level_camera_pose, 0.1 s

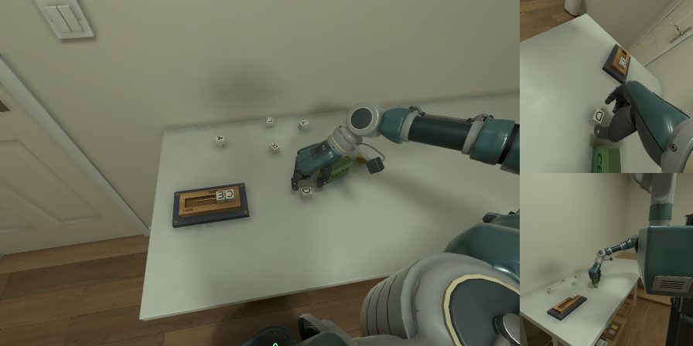R 128 523 369, 1 100 0, -99 1 -14, 33, tips 15 14 124, 15 80 126, 6 44 74, -10 40 66, -22 39 59. Base. Head -29 52. Camera 576, 0 79 62, 100 0 0
R532631342501600500401501486033t500500500i500500500m500500500r500500500l500500500 B500500500 E500500

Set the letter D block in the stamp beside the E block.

R532632342501600500401501487026t500505500i500495500r500500499
